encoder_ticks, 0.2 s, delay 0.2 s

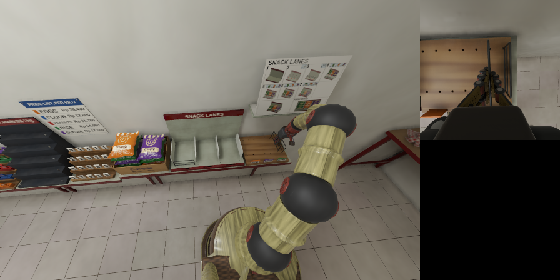R joints 36 29 35 74 17 31 -50, 624 -380 945, 26 -1 -97, 0 -100 1, 3. Torso joints 306. Base. Head -6 53. Camera 55 178 1790, 60 -6 -80, -10 -100 0
2458,2380,2442,2886,2238,2400,1482,3,306,0,0,2048,1983,2648

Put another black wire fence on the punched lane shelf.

2492,2249,2462,2979,2274,2447,1323,0,306,0,0,2048,1983,2648
